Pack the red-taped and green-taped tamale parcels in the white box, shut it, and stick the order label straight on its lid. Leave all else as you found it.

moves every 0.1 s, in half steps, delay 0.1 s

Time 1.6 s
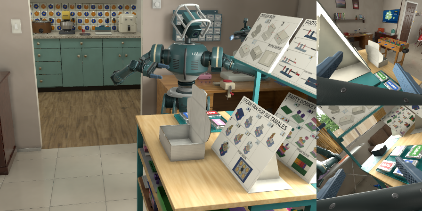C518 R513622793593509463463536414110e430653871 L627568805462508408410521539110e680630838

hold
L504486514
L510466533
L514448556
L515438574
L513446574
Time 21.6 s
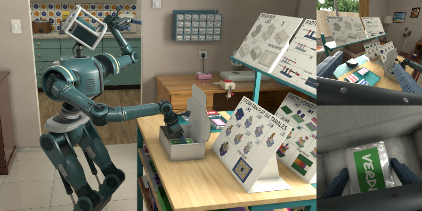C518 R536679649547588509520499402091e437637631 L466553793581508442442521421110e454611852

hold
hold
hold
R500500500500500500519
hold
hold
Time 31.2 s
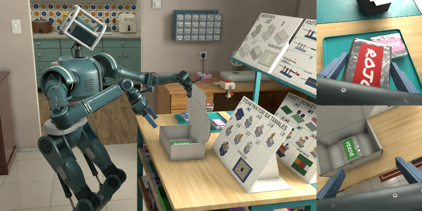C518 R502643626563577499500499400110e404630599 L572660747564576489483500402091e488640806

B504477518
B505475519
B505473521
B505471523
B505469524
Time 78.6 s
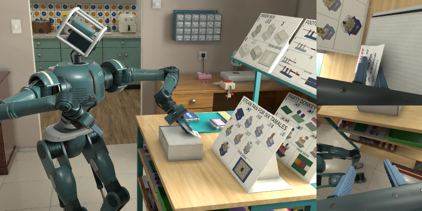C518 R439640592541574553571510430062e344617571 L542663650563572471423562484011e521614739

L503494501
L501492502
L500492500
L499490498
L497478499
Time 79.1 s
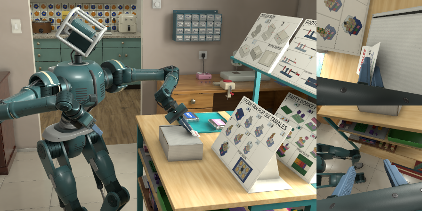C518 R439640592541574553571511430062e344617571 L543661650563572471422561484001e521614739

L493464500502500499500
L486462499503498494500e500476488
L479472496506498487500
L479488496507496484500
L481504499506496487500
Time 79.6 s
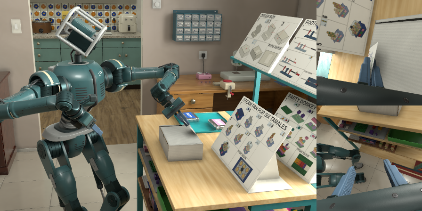C518 R439640592541574553571511430062e344616571 L539653649568569474427567486001e521609736

L488506500504498491500
hold
hold
hold
L500488500
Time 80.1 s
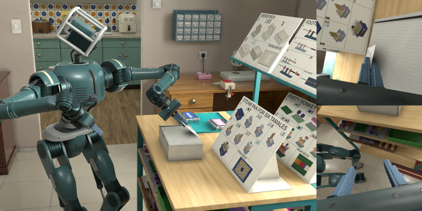C518 R439640592541574553571511430062e344616571 L537654649572566477431571486001e521610733

L495478499498500501500
L484480496
L474494495
L475510493500502496500
L482522497502502492500
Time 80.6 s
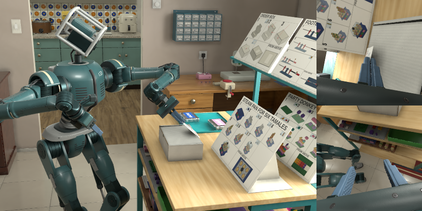C518 R439640592541574553571511430062e344616571 L533651648572566476431571486001e521608731

L485528497503500489500
L485530497502500487500
L484530496502500487500
L485528497502500487500
L489526497501500490500
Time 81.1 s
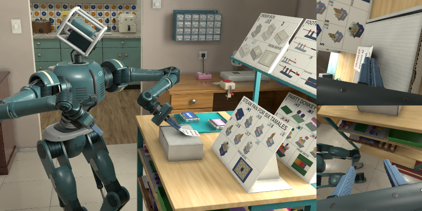C518 R439640592541574553571511430062e344616571 L529659648578558477439578488001e521612725

L493520500500500493500
L496512500501500497500
hold
hold
hold
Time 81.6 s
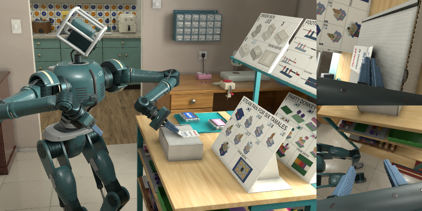C518 R439640592541574553571511430062e344616571 L528662647581554477442581488002e521615722

hold
hold
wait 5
L500500500500500500508
hold
hold
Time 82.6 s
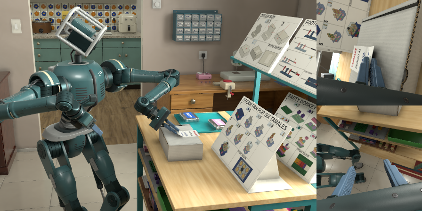C518 R439640592541574553571511430062e344616571 L528662647581554477442581488009e521615722

hold
L503500501
L505500501
L505500501
hold
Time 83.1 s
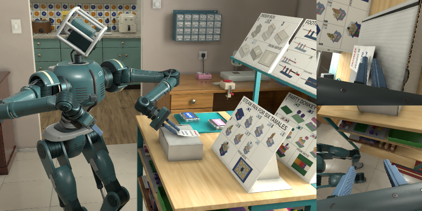C518 R439640592541574553571511430062e344616571 L529662647581554477442581488009e521615722

hold
hold
L500500500500500500491
L500498500
L500496500
L500496500
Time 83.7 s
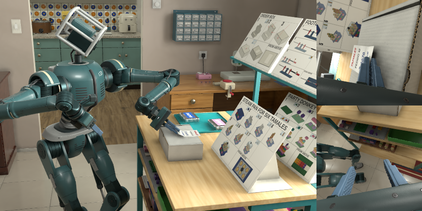C518 R439640592541574553571511430062e344616571 L529662648581554477443581488001e521615723

L500494500
L500490500
L500492500
hold
hold
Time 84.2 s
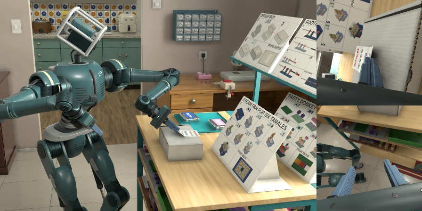C518 R439640592541574553571511430062e344616571 L529660648581554477442581489000e521614723

L504478500
L510456501
L511444503e499466514
L505444501
L485460495
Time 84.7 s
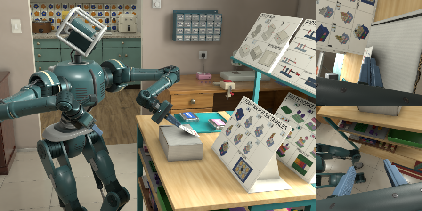C518 R439640592541574553571511430062e344617571 L530652648581555477442581488000e521610725

L467484491
L465514492
L475536493e496506470
L481546495e496498472
L485546497e494490474
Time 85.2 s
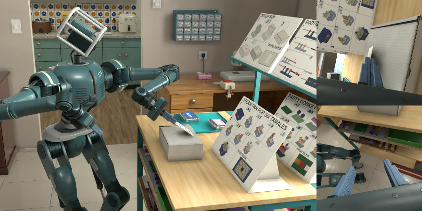C518 R439640592541574553571511430062e344616571 L524651646581554477442581489000e520608720

L486540499e493490476
L490528499e496494481
L495518499501500502500
hold
hold
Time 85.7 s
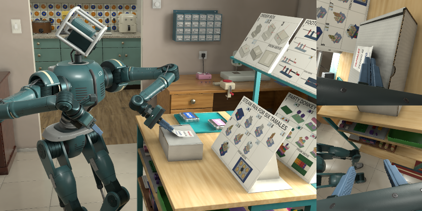C518 R439640592541574553571511430062e344616571 L521660646581554478442581488000e519606715

hold
hold
hold
L498500501500500500512
hold
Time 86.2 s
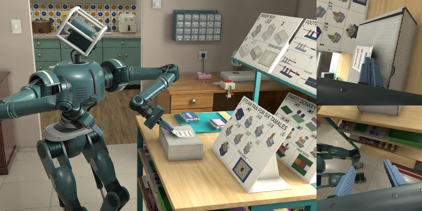C518 R439640592541574553571511430062e344616572 L521660646581555478442581489000e519606715

L500500500
hold
hold
hold
L497500499
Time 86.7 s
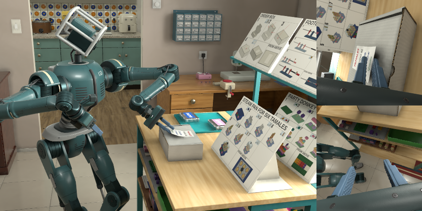C518 R439640592541574553571511430062e344616572 L521660646581555478442581489012e519606715

L495500499499500503500
L485500497498500508500
L475498496498500513500
L466494494497500518500
L463490492497500523500
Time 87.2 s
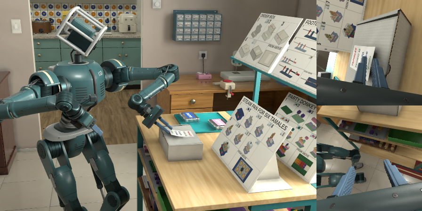C518 R439640592541574553571511430062e344616572 L518660645578558477438578488012e519606715

L474490495497500518500
L486494496
L497498499
hold
hold
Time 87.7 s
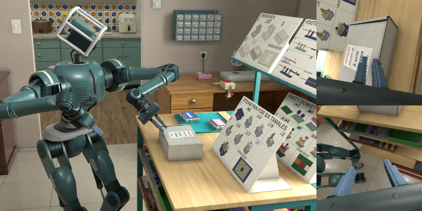C518 R439640592541574553571511430062e344616572 L512658644570567475429569486012e519606715

hold
L524502502498500508500
L547504505495502515500
L553510508494502513500
L541518506496502509500
L523526503499502505500
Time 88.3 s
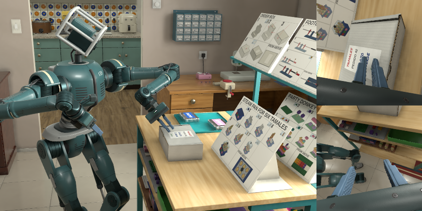C518 R439640592541574553571511430062e344616572 L521660645564571472424563485012e520607724

L507532500
L500522500
L500512500
L500500500
L503488501
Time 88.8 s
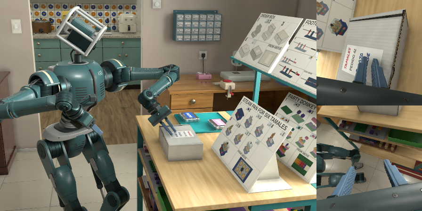C518 R439640592541574553571510430062e344616572 L523663645563572471423562484011e521609726

L521486504
L537492508
L532510507
L511524503
L500520500
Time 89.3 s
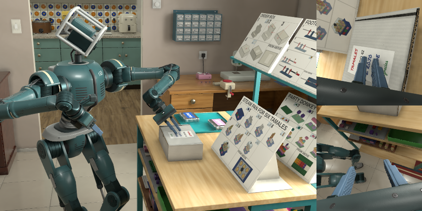C518 R439640592541574553571511430062e344616572 L529663646563572471422561485012e521609730

L500512500
L500500500
L503486501e498484501
L521486504500500500500
L537492508
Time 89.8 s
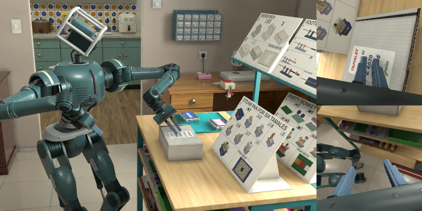C518 R439640592541574553571511430062e344616572 L529661646563572471423561485012e521609730

L529512506
L510524501
L500520500
L500512500
L500500500
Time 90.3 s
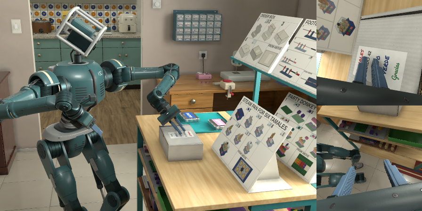C518 R439640592541574553571510430062e344616571 L534663647564571471423562484011e521609733

L504488500
L524486505
L537492508
L527512507
L511524503
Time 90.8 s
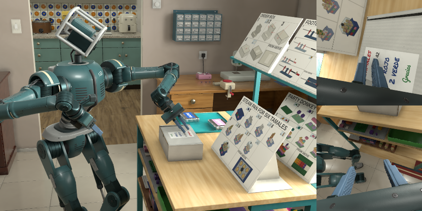C518 R439640592541574553571511430062e344616571 L539661649563572471423561484012e521609736

L500518500
L500512500
L500500500
L504488500
L523486503
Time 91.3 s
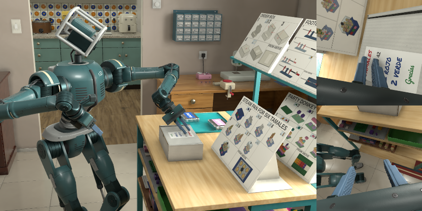C518 R439640592541574553571511430062e344616571 L540662649563572471423561485012e521610736

L537492508
L529512506
L510524501e500502500
L500520500
hold
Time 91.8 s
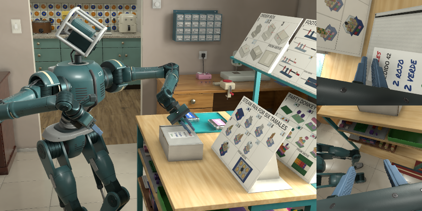C518 R439640592541574553571510430062e344616571 L545662650564572471423562484011e521609738

hold
hold
hold
L500486500501500502540
L500456507501500502540
L491436540501500502540
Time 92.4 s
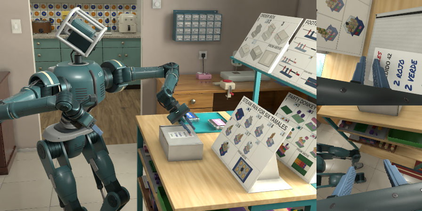C518 R439640592541574553571511430062e344617571 L545660650563572471423562484021e520609738

L481432578501500502535
L478440605500500500500
L476450614
L475458612
L475460600
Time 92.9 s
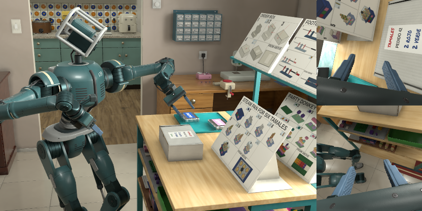C518 R439640592541574553571511430062e344617571 L540645673563572471422561485060e515606760

L481470576
L487480554502498499500
L493490527
L498496508
hold
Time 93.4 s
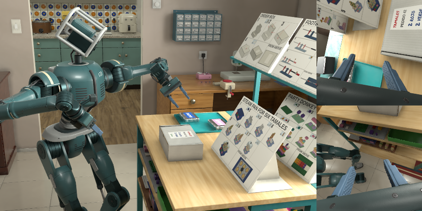C518 R439640592541574553571511430062e344617571 L536639688563572471423562485060e505610778

hold
hold
hold
hold
hold
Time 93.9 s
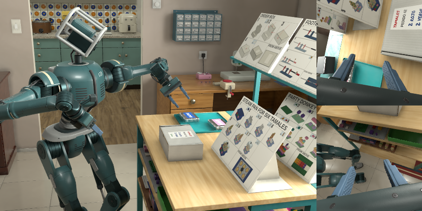C518 R439640592541574553571511430062e344617571 L536639688563572471423562485060e505610778

hold
hold
hold
hold
hold
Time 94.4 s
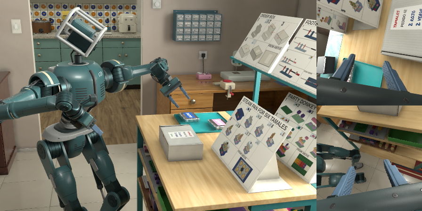C518 R439640592541574553571511430062e344617571 L536639688563572472423562485060e505610778

done
